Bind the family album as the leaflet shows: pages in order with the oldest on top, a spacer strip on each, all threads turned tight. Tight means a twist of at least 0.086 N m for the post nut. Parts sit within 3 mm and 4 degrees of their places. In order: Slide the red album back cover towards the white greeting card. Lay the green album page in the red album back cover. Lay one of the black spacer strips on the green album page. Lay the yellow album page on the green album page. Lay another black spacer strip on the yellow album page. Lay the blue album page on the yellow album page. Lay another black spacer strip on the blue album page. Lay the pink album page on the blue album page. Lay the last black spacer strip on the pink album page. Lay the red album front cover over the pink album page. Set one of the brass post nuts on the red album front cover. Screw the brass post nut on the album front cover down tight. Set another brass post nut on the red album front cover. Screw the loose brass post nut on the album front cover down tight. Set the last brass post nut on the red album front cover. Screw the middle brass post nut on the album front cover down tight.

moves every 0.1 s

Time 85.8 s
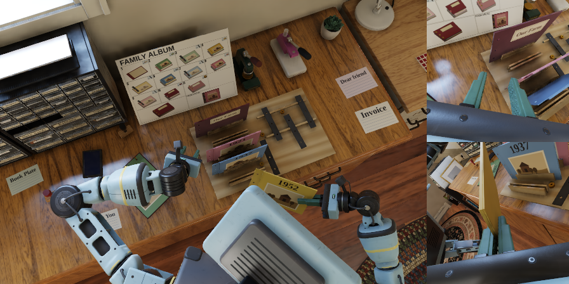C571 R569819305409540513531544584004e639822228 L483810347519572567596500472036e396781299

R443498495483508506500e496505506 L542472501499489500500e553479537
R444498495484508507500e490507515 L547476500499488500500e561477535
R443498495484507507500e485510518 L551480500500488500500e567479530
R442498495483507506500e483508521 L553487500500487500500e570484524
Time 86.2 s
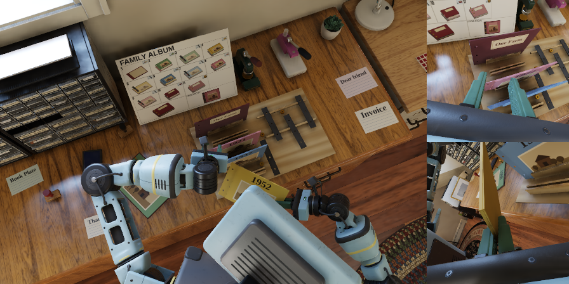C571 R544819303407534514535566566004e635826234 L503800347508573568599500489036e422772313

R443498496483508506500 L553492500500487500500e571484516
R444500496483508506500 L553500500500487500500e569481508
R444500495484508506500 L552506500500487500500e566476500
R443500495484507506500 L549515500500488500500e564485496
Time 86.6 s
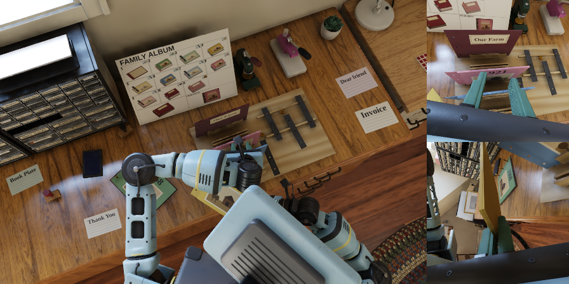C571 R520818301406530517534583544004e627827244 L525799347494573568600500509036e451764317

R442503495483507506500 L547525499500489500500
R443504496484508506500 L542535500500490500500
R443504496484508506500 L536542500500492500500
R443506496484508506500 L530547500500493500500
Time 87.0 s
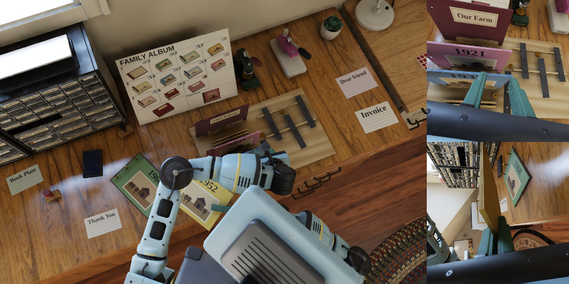C571 R496820299405526520530594518004e612831254 L544813346483573566597500524036e476769315

R443509496484508506500 L526550500500494499500
R444511496483508506500 L524552499500495499500
R447512496484507505500 L522550499500495500500
R455510497487506504500 L515543500500497500500
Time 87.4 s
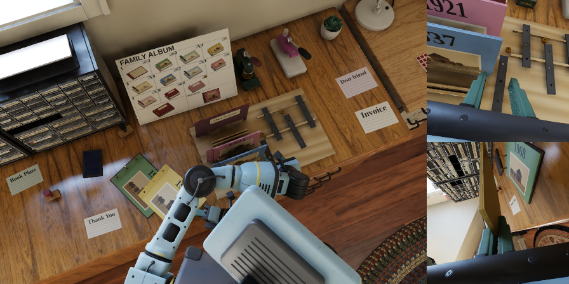C571 R472824297406523524522597492004e589842256 L554834346477573564594500534036e490782310

R466508498491505503500e463514494 L508534500
R481505500495503502500e480506496 L502519500
L500507500500500500500
R500500500
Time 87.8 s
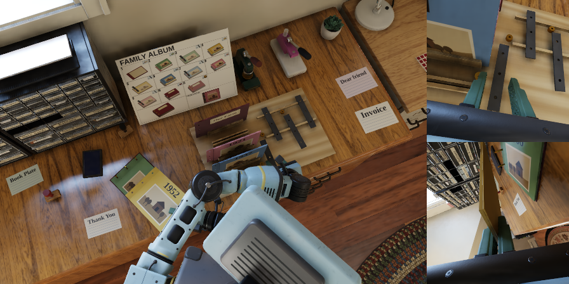C571 R463826297406522526518597482004e579846254 L556843346476573564594500535036e493788309

L500501500
L500502501500500500497
L500508505
L500515508500501500500
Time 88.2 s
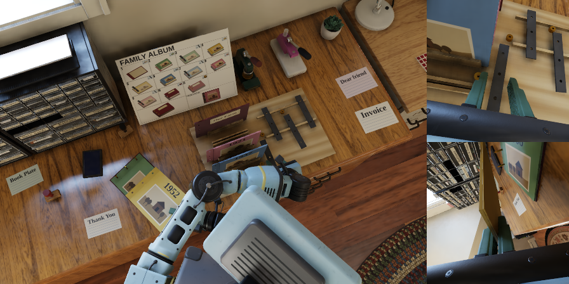C571 R463826297406522526518597482004e579846254 L556844347476573564594500535033e494789309

L501519509
L501518508
L501516504
L500513501
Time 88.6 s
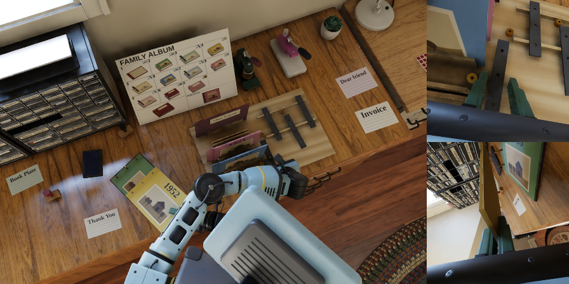C571 R463826297406522526518597482004e579846254 L557851350476573564594500534033e495793308

hold
L500502500
L500501500500500500494
hold
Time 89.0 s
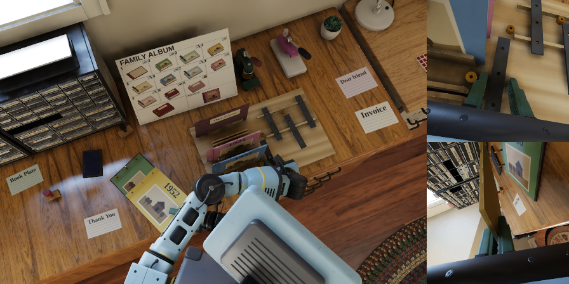C571 R463826297406522526518597482004e579846254 L557853350477573564594500534028e495794307

L499501500499500500494
hold
L499501500500500500494
hold
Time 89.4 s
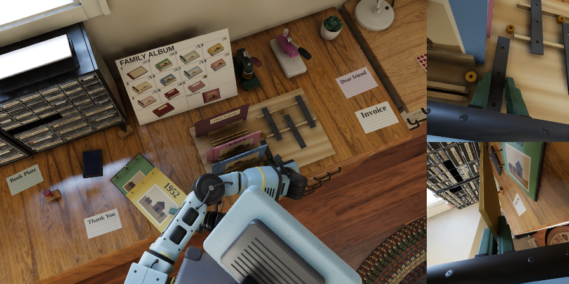C571 R463826297406522526518597482004e579846254 L557853350477573564594500534023e495794308

L499501500500500500494
hold
hold
L500489498
L501476496
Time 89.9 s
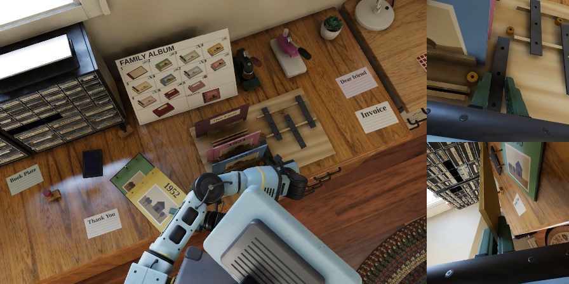C571 R463826297406522526518597482004e579846254 L557850349477573564594500534023e494793308

L502470496
L502475496
L501485498
hold
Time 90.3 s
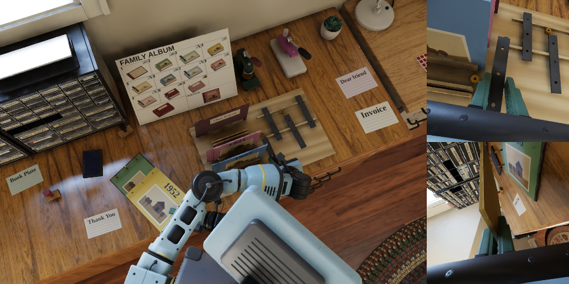C571 R463826297406522526518597482004e579846254 L557842348477573564594500534023e494787309

hold
hold
L501490500
L501479500
L500469500
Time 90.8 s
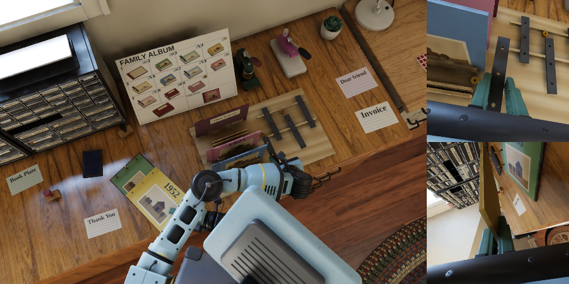C571 R463826297406522526518597482004e579846254 L558837348477573564594500534023e493785309

L499466500
L500470501
L500478500
L500489500e501491499
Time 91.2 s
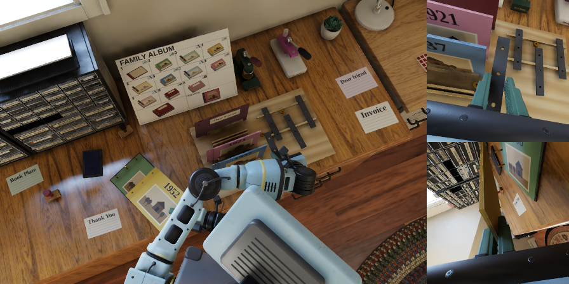C571 R463826297406522526518597482004e579846254 L557825348477573564594500534023e493778309

Le501493499
hold
hold
L501485503502501499500
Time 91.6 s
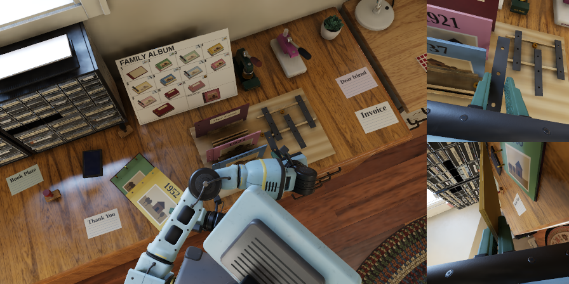C571 R463826297406522526518597482004e579846254 L557824348477573564594500534023e493777309

L500469506504504499500
L489461507505508499500
L475463508506511499500
L461474507505512499500
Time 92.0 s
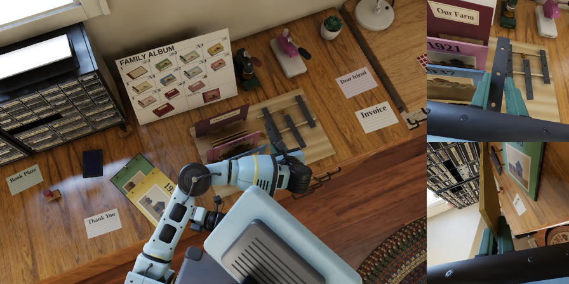C571 R463826297406522526518597482004e579846254 L554812350484569570597497526023e483768312

L452487504502513500500
L449497502501513501500
L447502500500512502500
L447505500500512502500
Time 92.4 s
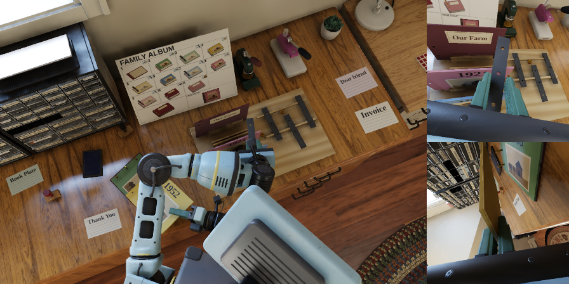C571 R463826297406522526518597482004e579846254 L531807352499566575600496504023e454765317

L448505500500512501500e431502495
L447504500500512501500
L448503500500512501500
L447504500500512501500
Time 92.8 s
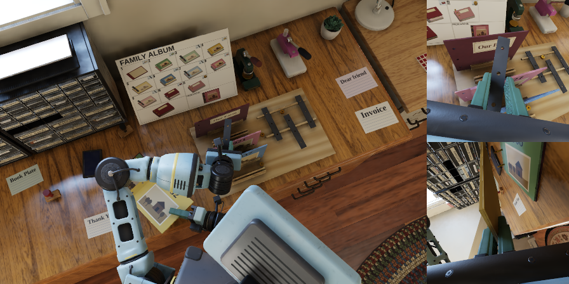C571 R463826297406522526518597482004e579846254 L509808352512566575599498486023e425768313

L447505500500512501500e431511469
L447505500500512502500
L448504500500512502500
L448505499500512501500
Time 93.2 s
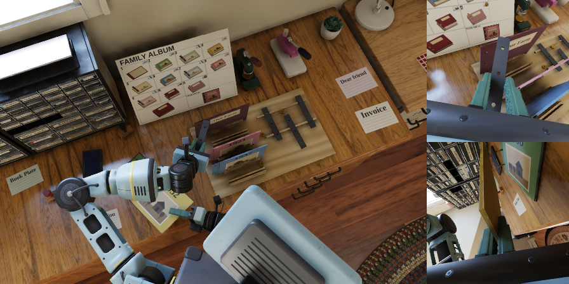C571 R463826297406522526518597482004e579846254 L486810352524566571595500468023e397774298

L448504499500512501500
L447506499500511501500
L447508499499510501500
L448510498499509501500
